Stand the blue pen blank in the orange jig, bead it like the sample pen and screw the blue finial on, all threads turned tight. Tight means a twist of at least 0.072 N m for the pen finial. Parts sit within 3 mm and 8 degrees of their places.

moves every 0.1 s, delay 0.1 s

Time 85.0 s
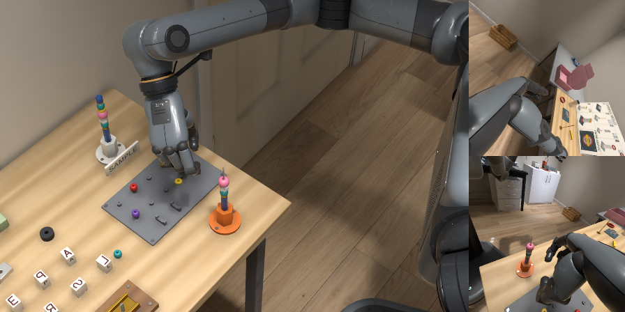C551 R482743448531595502495503400015t517524608i526567609m506544575r487540567e545703508 L512688304415526546534461585096t517513622i529394623m506393625r482393621e605744312

R493516507499490507500t500500499i500498499
R493516506499491507500t500503499i500496498m500500498r500500498
R494516506499491507500t500502500i500500499m500500501r500499500
R495517506498490507500t500501500i500499500m500500501r500499500
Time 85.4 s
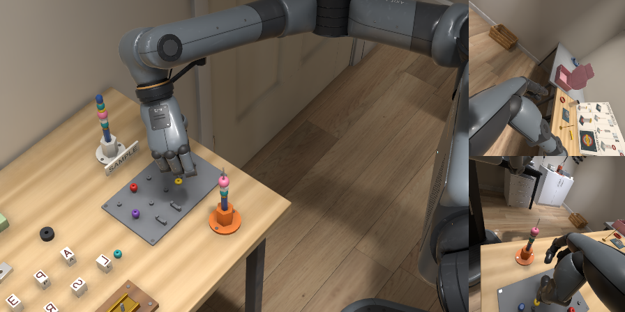C551 R479750451521598504510502400012t517526607i525564608m506544574r487540566e545706506 L512688304415526546534461585096t517513622i529394623m506393625r482393621e605744312

R495517506498490506500t500500501i500502501r500500501e499503497
R494517506499491506500t500501500
R493516506499491507500t500501500
R495517506498490507500
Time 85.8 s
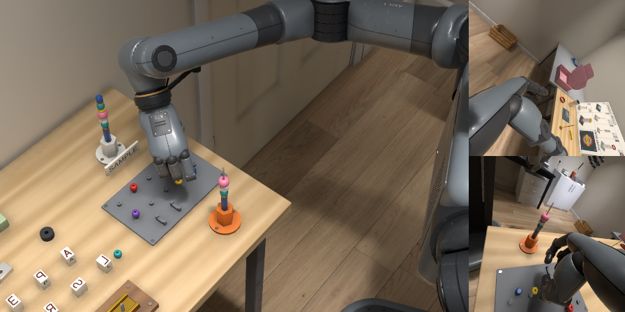C551 R476757454511599503524501403010t517527608i526564609m506544575r487540567e544707505 L512688304415526546534461585096t517513622i529394623m506393625r482393621e605744312

R495516507498490507500
R495516506499491506500
R496513505499493505500
R497507503500496503500
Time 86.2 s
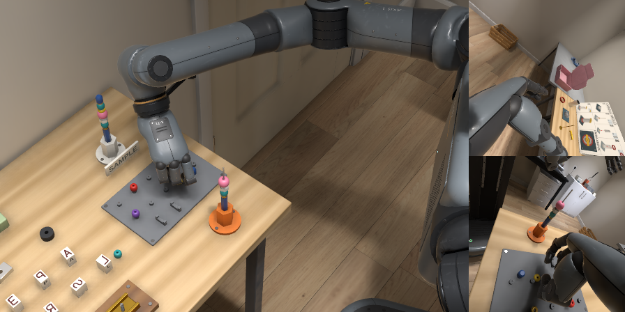C551 R473765456501600501537501407010t518528607i526565609m506544575r487540567e544710503 L512688304415526546534461585096t517513622i529394623m506393625r482393621e605744312

R499502501
hold
hold
R500505500
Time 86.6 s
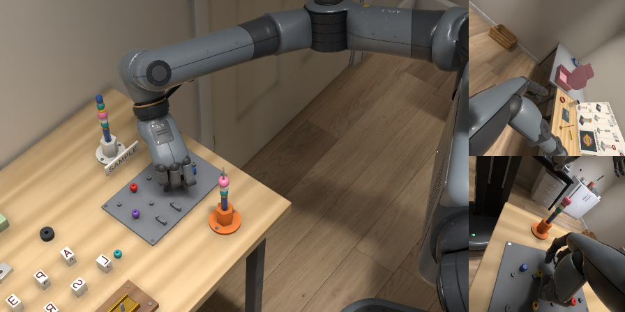C551 R473767457498600501540502409010t518528607i526565609m506544575r487540567e544711503 L512688304415526546534461585096t517513622i529394623m506393625r482393621e605744312

R500512500
R500515499
R500514499
R500508500
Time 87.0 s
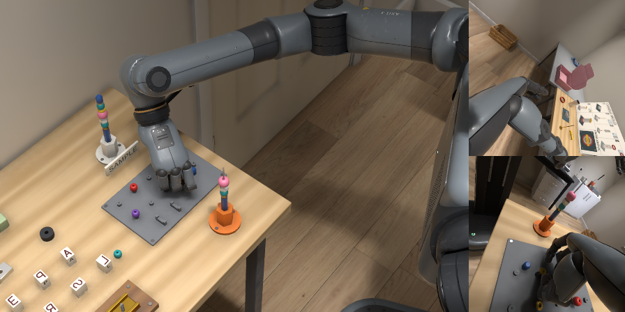C551 R473771457498600501540502409010t518528607i526565609m506544575r487540567e544713502 L512688304415526546534461585096t517513622i529394623m506393625r482393621e605744312

hold
R500500500
hold
Rt500502500i500498500
Rt500505500i500495500
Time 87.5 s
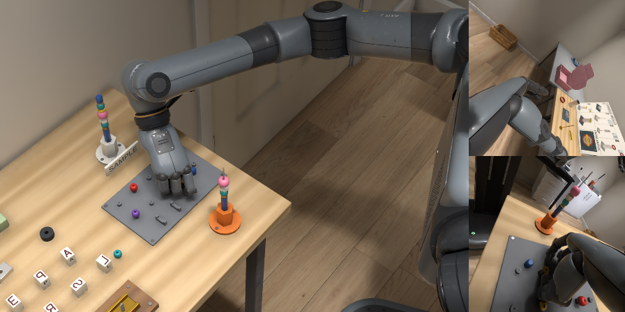C551 R473773457498600501540502408010t518528607i526565609m506544575r487540567e544714501 L512688304415526546534461585096t517513622i529394623m506393625r482393621e605744312

hold
Ri500495500
Ri500495500
Rt500502500i500495500
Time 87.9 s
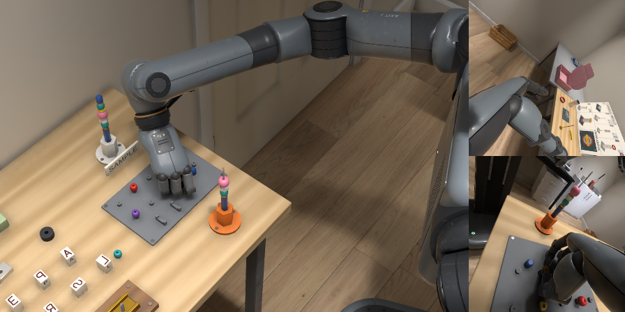C551 R473773457498600501540502408002t517532607i525559609m506544575r487540567e544714501 L512688304415526546534461585096t517513622i529394623m506393625r482393621e605744312

Rt500503500i500501500
Rt500500499i500499499m500500499
Rt501502498i500497498m500500497r500500497
Ri500496498
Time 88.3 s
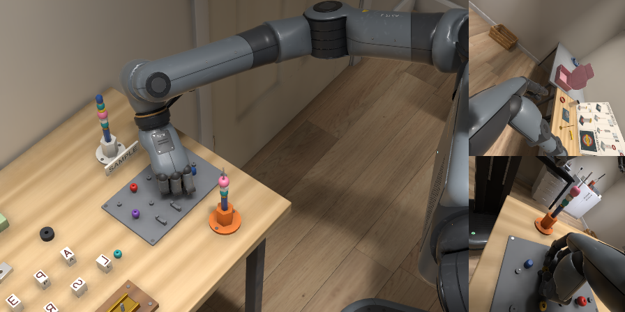C551 R473773457498600501540502408001t517533607i525558609m506544574r487540567e544714501 L512688304415526546534461585096t517513622i529394623m506393625r482393621e605744312

R500499500t501503499i500495498m500500497r500500497
R500493501m500500497r500500497
R500485501499501500500t501504499m500500497r500500497
R501473501500506500500i500495498m500500497r500500497
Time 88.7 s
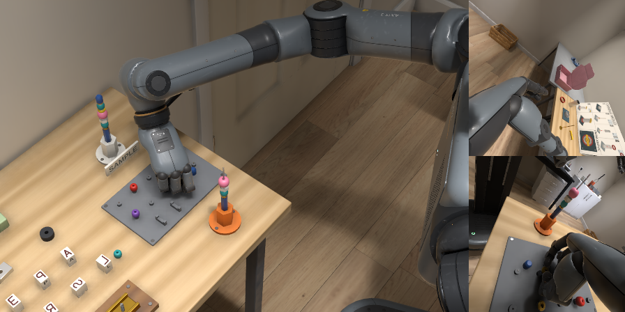C551 R473771457498600501540502408001t517532607i525557609m506544570r487540562e544713501 L512688304415526546534461585096t517513622i529394623m506393625r482393621e605744312

R501463500500511500500t501505498m500500497r500500497e507486517
R501456500500515500500m500500497e509482520
R501452500500517500500m500500497r500501498e509482519
R501452499500517500500e510484517
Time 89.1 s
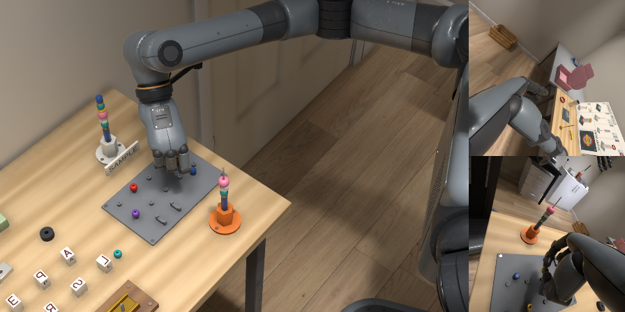C551 R473754457498600502523502403001t517532607i525556609m506544566r487540559e546708508 L512688304415526546534461585096t517513622i529394623m506393625r482393621e605744312

R503454497499517500500m500501498r500501498e510483516
R508460493499518500500
R513466488500518500500
R520476482500517500500m500500499r500502499
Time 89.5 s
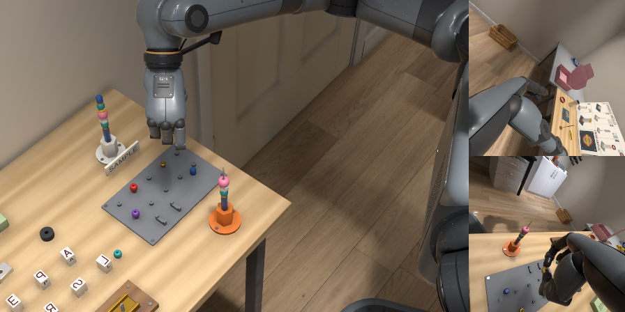C551 R474738455498600502501502400002t517532607i525556609m506545564r487541557e551701515 L512688304415526546534461585096t517513622i529394623m506393625r482393621e605744312

R525485477499517500500
R530493472499518499500
R533497470500517499500
R530500472500515500500e511495509
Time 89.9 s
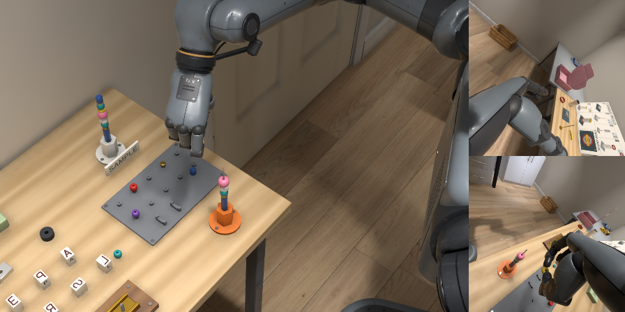C551 R486730444499600503472502404002t517532607i525556609m506545563r486543556e558698522 L512688304415526546534461585096t517513622i529394623m506393625r482393621e605744312

R523501478499511500500e508494507
R513500488499506500500e504498503
hold
hold
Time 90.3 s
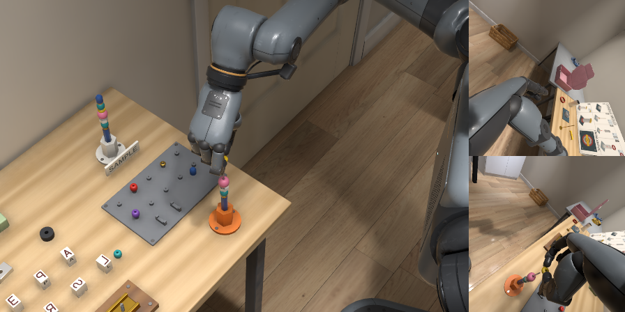C551 R495730437499600502459502409002t517532607i525556609m506545563r486543556e561697524 L512688304415526546534460585096t517513622i529394623m506393625r482393621e605744312

hold
R499504500497500501500
R499509499494500502500
R499511500495500502500
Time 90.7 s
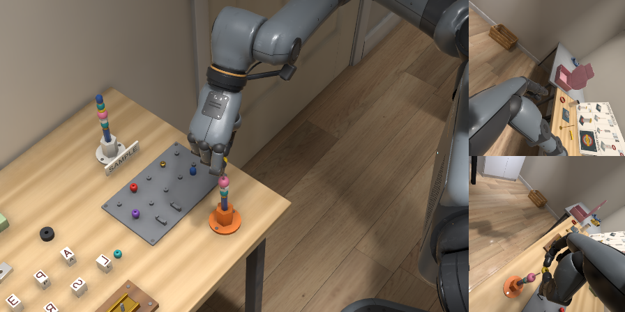C551 R495730437499600501459500409002t517532607i525556609m506545563r486543556e562698525 L512688304415526546534460585096t517513622i529394623m506393625r482393621e605744312

R500511500497500501500
R500514499
R500517498
R500517499
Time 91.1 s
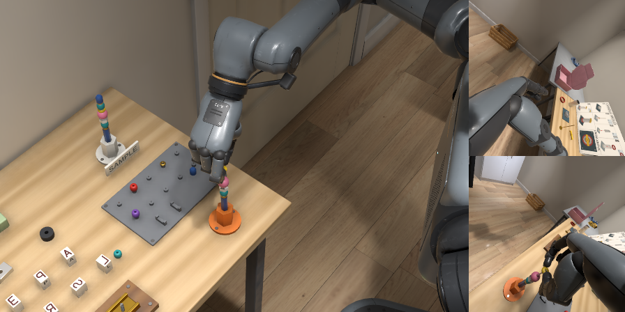C551 R494737436497600495459495409002t517532607i525556609m506545563r486543556e564701526 L512688304415526546534461585096t517513622i529394623m506393625r482393621e605744312

R501515500
R501509501
R500502500
hold
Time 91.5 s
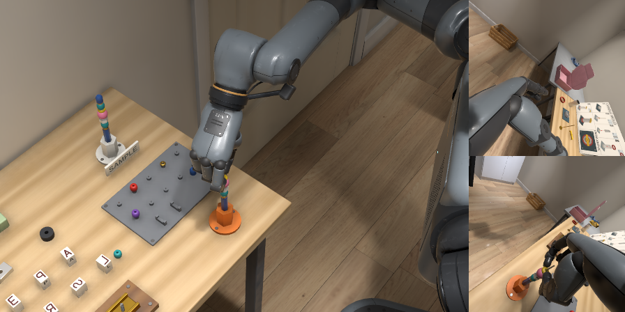C551 R495742436497600495459495409002t517532607i525556609m506545563r486543556e564704526 L512688304415526546534461585096t517513622i529394623m506393625r482393621e605744312

hold
hold
hold
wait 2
R500501500t501503499i500497498
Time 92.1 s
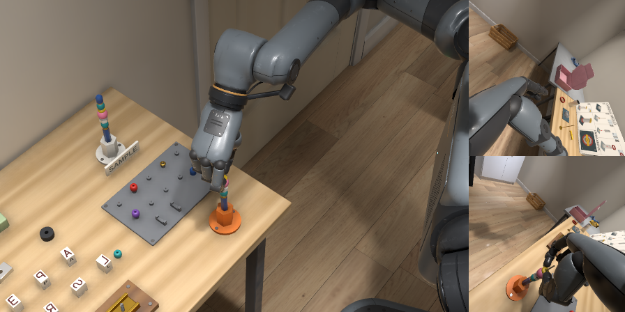C551 R494742436497600495459495409002t517532607i525556609m506545563r486543556e564704526 L512688304415526546534461585096t517513622i529394623m506393625r482393621e605744312

Rt500501500i500499500
Rt500499500i500501500
Rt500498500i500502500
Rt500497500i500503500
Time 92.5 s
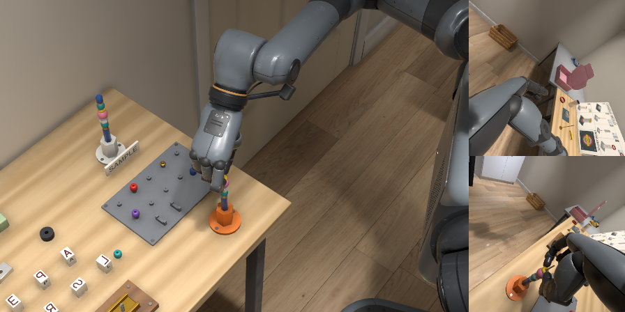C551 R494742436497600495459495409003t517532607i525557609m506545563r486543556e564704526 L512688304415526546534461585096t517513622i529394623m506393625r482393621e605744312

R500499500t500497500i500503500
R500488500t500495500i501507500m500499504r500499503
R498476499500500501500t500498500m500498507r500497506
R488472495500497504500i500504500m500498507r500497506
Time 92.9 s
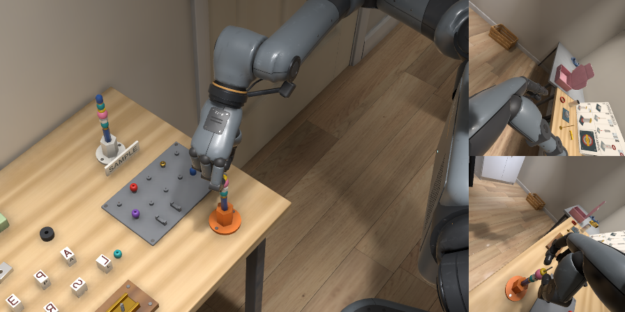C551 R494738436497600495459495409009t517528607i525563609m506544566r487542558e564704526 L512688304415526546534461585096t517513622i529394623m506393625r482393621e605744312

R475477490500494507500m500500506r500499506
R464487486500492510500m500501505r500500505
R458499483500490513500e475503478
R458510483500489514500e478507478
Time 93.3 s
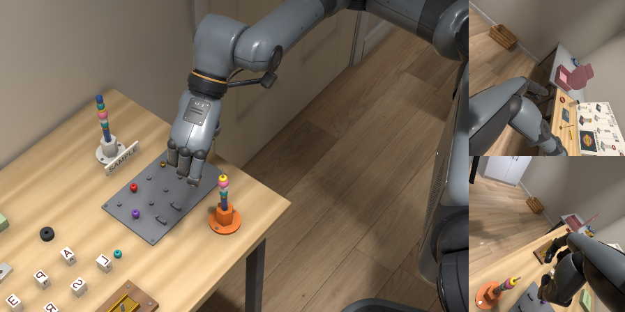C551 R482731431486599495468490406010t517528607i526565609m506544574r487540565e557701521 L512688304415526546534461585096t517513622i529394623m506393625r482393621e605744312

R461517484500489515500r500500501e482512479
R465526486500489515500e486515481
R469534488500488515500
R471539489500488515500
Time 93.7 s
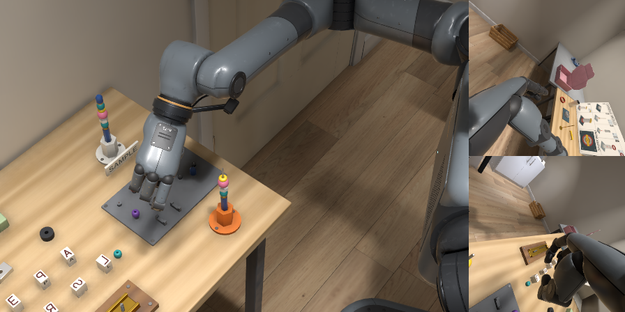C551 R467737425470595492485486402010t517528607i526565609m506544575r487540567e549705512 L512688304415526546534461585096t517513622i529394623m506393625r482393621e605744312

R473543490500489515500
R473543490500489515500
R474543490501489514500
R478537491501491512500
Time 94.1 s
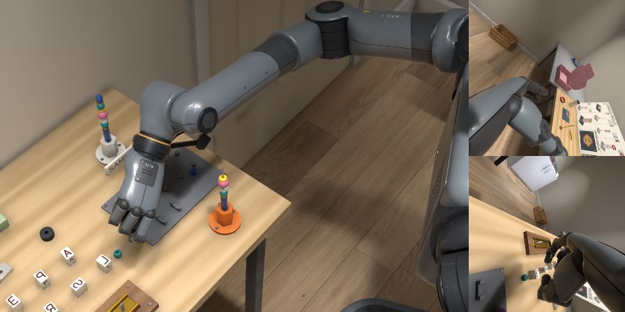C551 R453756420451585484507486401010t517528607i526565609m506544575r487540567e545715503 L512688304415526546534461585096t517513622i529394623m506393625r482393621e605744312

R484529493500493510500
R492516497
R497505500500499502500
R500499500500500501500
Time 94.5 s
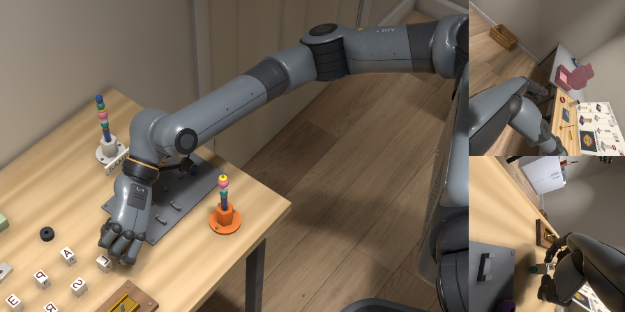C551 R447766417443580480517487402010t517528607i526565609m506544575r487540567e543721495 L512688304415526546534461585096t517513622i529394623m506393625r482393621e605744312

hold
hold
R500507501
R500513501
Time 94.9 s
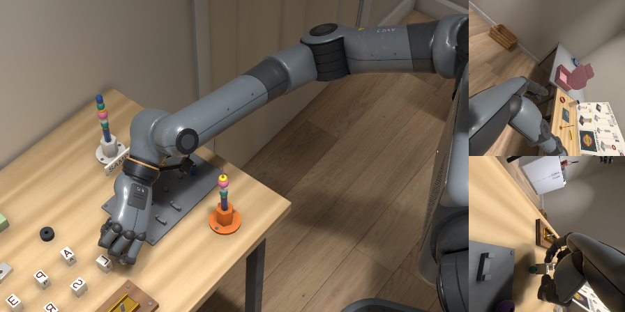C551 R447766417442579480517487402010t517528607i526565609m506544575r487540567e544722495 L512688304415526546534461585096t517513622i529394623m506393625r482393621e605744312

R500516500
R500515500
R501510500
hold
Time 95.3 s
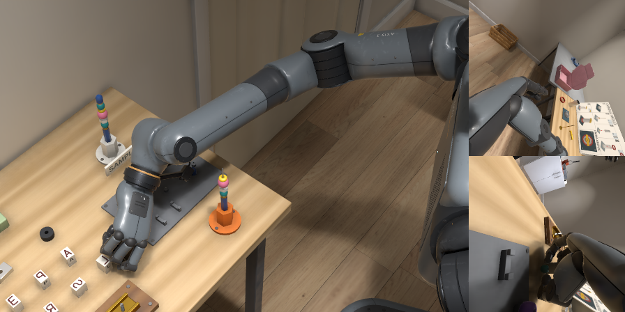C551 R447773417443579480517487402010t517528607i526565609m506544575r487540567e544724493 L512688304415526546534461585096t517513622i529394623m506393625r482393621e605744312

hold
R500500500
Rt500502500i500497500
Rt500505500i499495500
Ri499495500
Ri499495500
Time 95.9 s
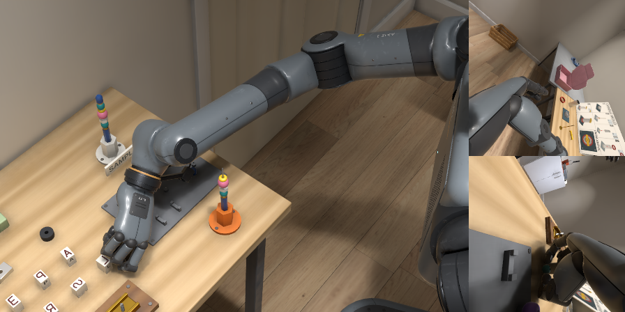C551 R447773417442579480517487402007t517530607i525563609m506544575r487540567e544725493 L512688304415526546534461585096t517513622i529394623m506393625r482393621e605744312

Ri499495500
Rt500496500i500499500
Rt501499499i500499498r500500499
Rt501503498i500497497m500500497r500500497
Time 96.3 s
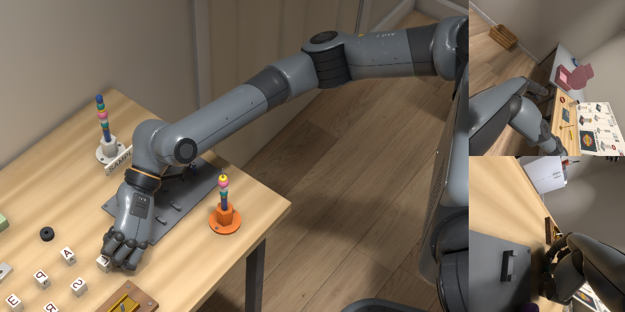C551 R447773417442579480517487402003t517532608i525558609m506544575r487540567e544725493 L512688304415526546534461585096t517513622i529394623m506393625r482393621e605744312

R500499500i500496498
R501492500t500501500i500498500m500500497r500500497
R504483501m500500497r500500497e499491509
R514473506m500500497
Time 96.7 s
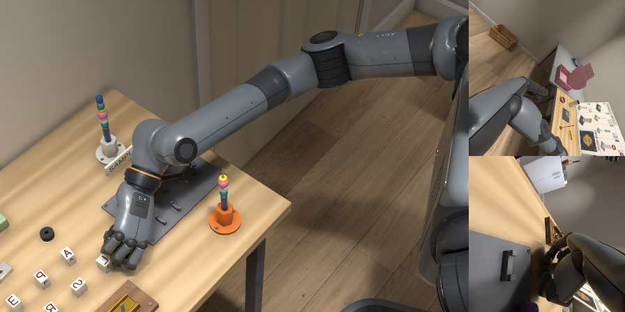C551 R447772417443579480517487402003t517531607i525557608m506544572r487540564e544724493 L512688304415526546534461585096t517513622i529394623m506393625r482393621e605744312

R525466510t501502500i500498500r500501498
R532462513
R535460514t501503499i500497499
R536459514t500503499m500500499
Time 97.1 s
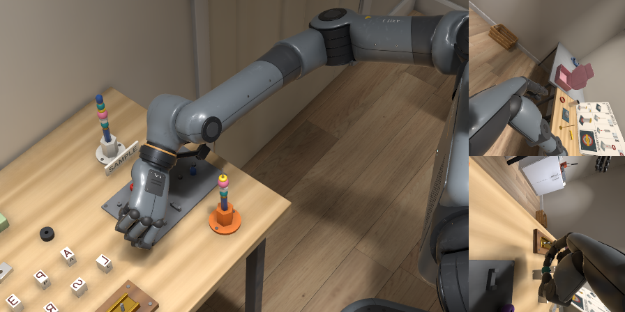C551 R456758421442579480517487402003t517531607i525557609m506544569r487541561e549719505 L512688304415526546534461585096t517513622i529394623m506393625r482393621e605744312

R535459514t500504499i500496498m500500498r500500499e520482530
R536460514m500500497r500501498e521481528
R537461515t501504499r500501498e523482526
R541467516m500501498r500501498e528484526
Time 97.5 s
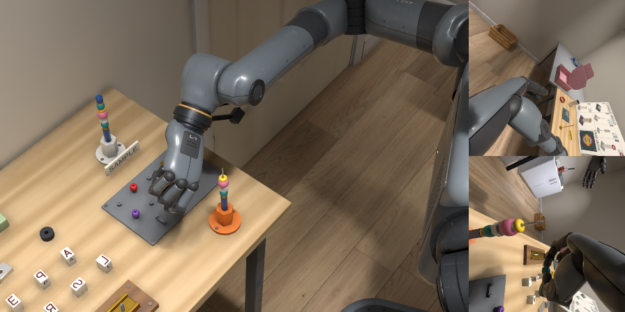C551 R469743426442579480517487402002t517532607i525557609m506544567r487542560e558712519 L512688304415526546534461585096t517513622i529394623m506393625r482393621e605744312

R543473517t501505498i499495497m500501498r500500498
R540483516r500500498
R533492513
R519498507
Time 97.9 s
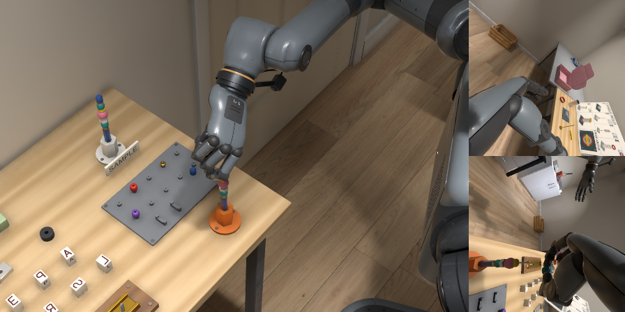C551 R489729434442579480517487402002t516532607i525556609m506545564r486542557e571706529 L512688304415526546534461585096t517513622i529394623m506393625r482393621e605744312

hold
Rt502504499i500495498
Rt502502500i500497499m500500501r500500501
R500500500500500499500m500499502r500499503
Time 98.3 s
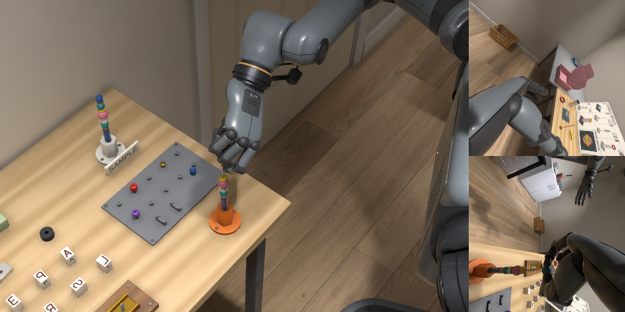C551 R494728435442579480517487402002t516532607i525556609m506545564r486542557e575705531 L512688304415526546534460585096t517513622i529394623m506393625r482393621e605744312

R501502500498500497500m500499503
R500505500496500494500t501503499m500499503r500499503
R500507500496500493500
R500507500496500493500
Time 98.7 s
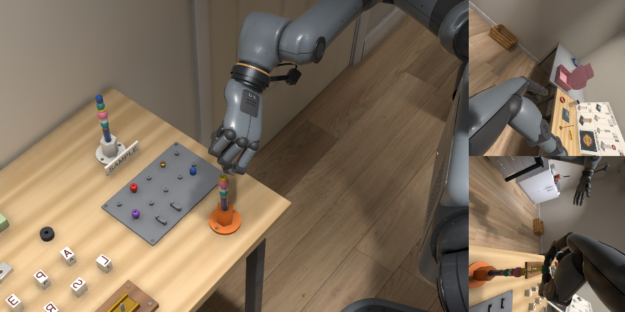C551 R494729435446581477516484403002t517531608i525556609m506544567r487541560e575706531 L512688304415526546534461585096t517513622i529394623m506393625r482393621e605744312

R500507501497501496500
R500508500
R502511500500500499500
R502513500
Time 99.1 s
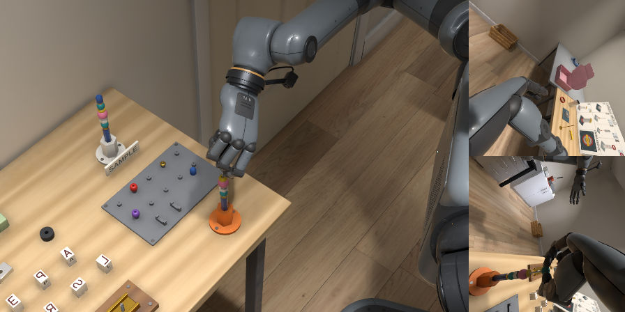C551 R494733435451583474514479403002t517531608i525556609m506544568r487541561e575708531 L512688304415526546534461585096t517513622i529394623m506393625r482393621e605744312

R501513500
R500510500
R500506500
hold
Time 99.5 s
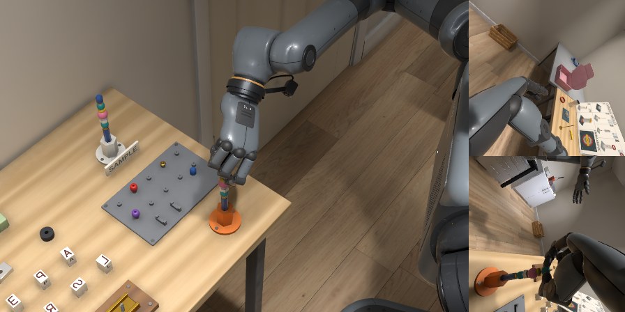C551 R495737435452584474514479403002t517531608i525556609m506544568r487541561e576710531 L512688304415526546534461585096t517513622i529394623m506393625r482393621e605744312

hold
hold
R500500500t500501499i500498499
R500501500t500499500i500499500
Ri500501500
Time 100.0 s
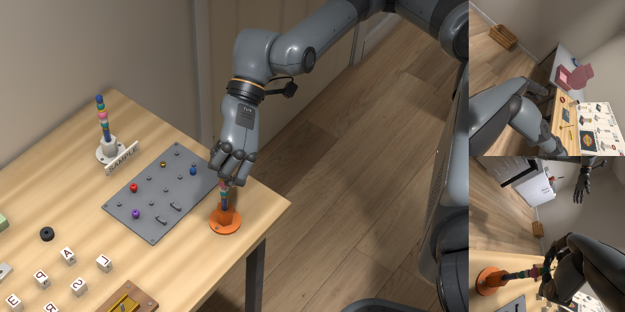C551 R495738435452584474514479403002t517531608i525556609m506544568r487541561e576711531 L512688304415526546534461585096t517513622i529394623m506393625r482393621e605744312

Rt500498500i500502500
Rt500498500i500503500
R500498500t500497500i500503500
R500487500t501496500i501507500m500500503r500500502
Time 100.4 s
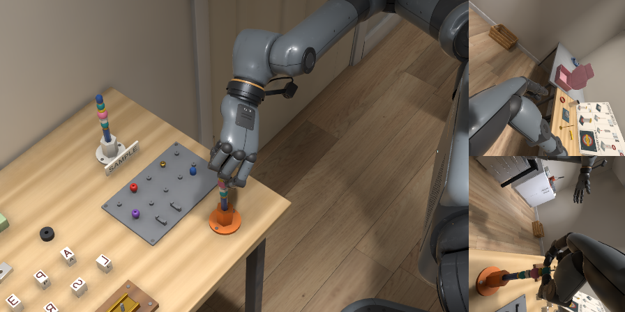C551 R495739435452584474514479403006t517529608i525559609m506544568r487541561e576711531 L512688304415526546534461585096t517513622i529394623m506393625r482393621e605744312

R498476502500501500500t501499500m500500505r500499504
R490478510500505497500m500500505r500499505e496484502
R481486520501510492500t500501500e493485500
R474494526502514490500m500500502r500500502e493489499
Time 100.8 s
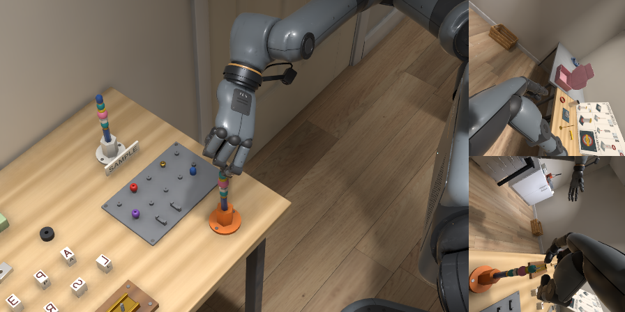C551 R492731438453585477509479403011t518527608i526565609m506543573r487540565e575707531 L512688304415526546534461585096t517513622i529394623m506393625r482393621e605744312

R473500527501515490500
R475507525501515490500
R478513523502514490500
R479518521502514490500
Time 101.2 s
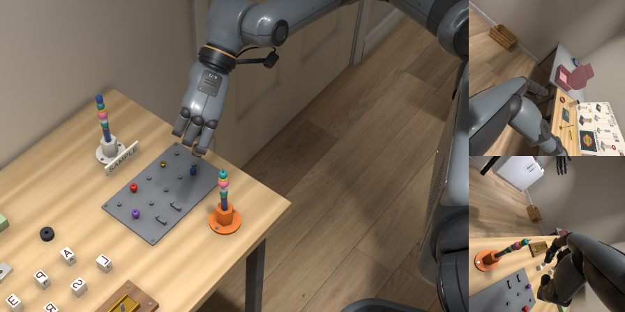C551 R481732449464592488485481403011t518527608i526565609m506543574r487540566e572703530 L512688304415526546534461585096t517513622i529394623m506393625r482393621e605744312

R481523519502515489500
R483528518502515489500
R484530516502515490500
R485532516502515490500
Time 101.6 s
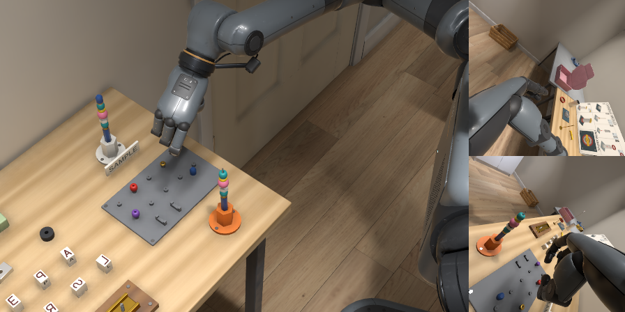C551 R474743458478597497462488408011t518527608i526565609m506543574r487540566e568704528 L512688304415526546534461585096t517513622i529394623m506393625r482393621e605744312

R485533515502515490500
R485533516502514490500e489504492
R485532515501514491500
R487527513501512493500
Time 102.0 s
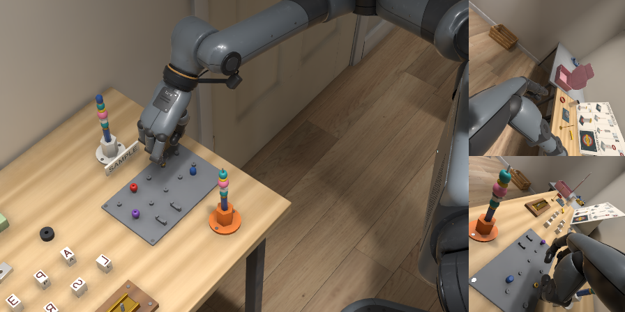C551 R469756464492600502444497417011t518527608i526565609m506543574r487540566e563707524 L512688304415526546534461585096t517513622i529394623m506393625r482393621e605744312

R491521510501509494500
R495511506501505497500
R498503502501502499500
R500500500
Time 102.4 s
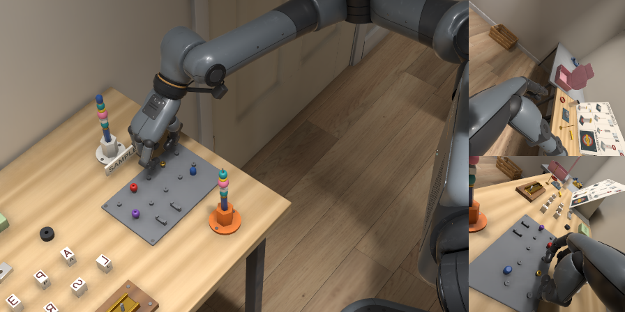C551 R465765468501600503433503426011t518527608i526565609m506543574r487540566e560709521 L512688304415526546534461585096t517513622i529394623m506393625r482393621e605744312

hold
R500501500t500502500i500498500
R500506500t500502499i500497498
R500512500t500501500i500499500
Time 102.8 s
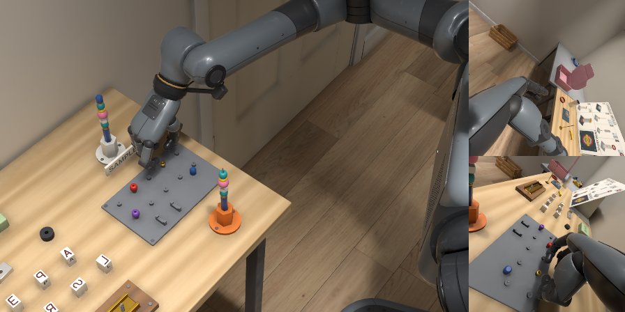C551 R465765468502600504433504426010t518528608i526565609m506543574r487540566e560709521 L512688304415526546534461585096t517513622i529394623m506393625r482393621e605744312

R500515500t500501499i500498499
R500514500t500503499i500497499m500500497r500500498
R500509499t500500501i500501500m500500501r500500501
Rt500499501i500502501r500500501
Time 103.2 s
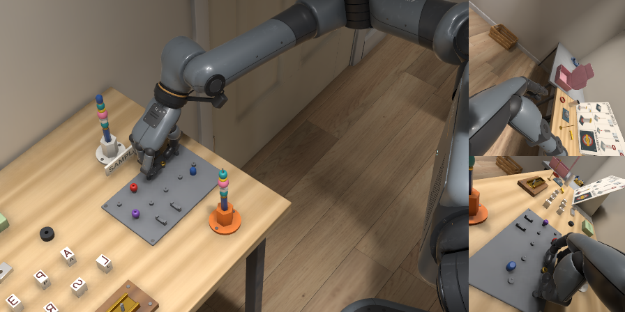C551 R465771468502600504433504426005t518530607i525561608m506544573r487540565e560712520 L512688304415526546534461585096t517513622i529394623m506393625r482393621e605744312

Ri500502501
hold
Rt500503500i500497500
Rt500506500i500495500
hold
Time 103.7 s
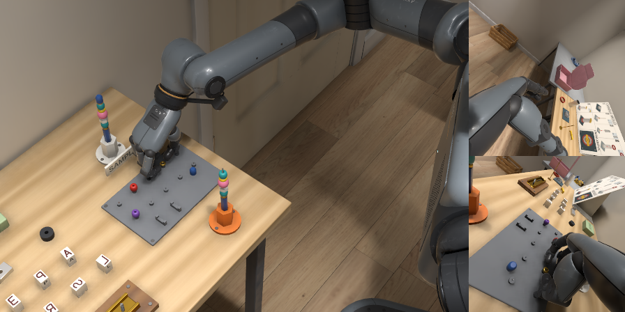C551 R465772468501600504433504426007t518530608i525563609m506543575r487540567e560712520 L512688304415526546534461585096t517513622i529394623m506393625r482393621e605744312

Ri500495500
Ri500495500
Rt500502500i500495500
Rt500499499i500499499m500500499
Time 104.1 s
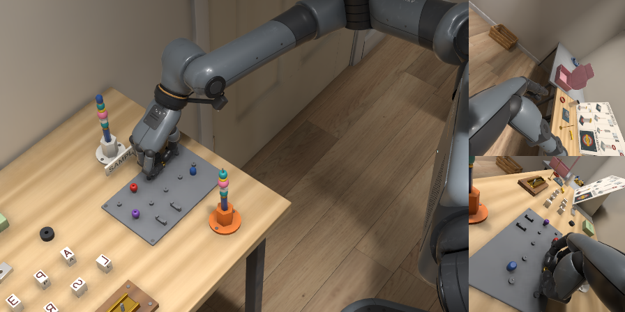C551 R465772468501600504433504426000t518535608i525557609m506543575r487540567e560712520 L512688304415526546534461585096t517513622i529394623m506393625r482393621e605744312

Rt501502498i500498498m500500497r500500498
R501499501r500500497
R501493500t501504498i500496498m500500497r500500497
R502486498t500504499m500500497r500500497
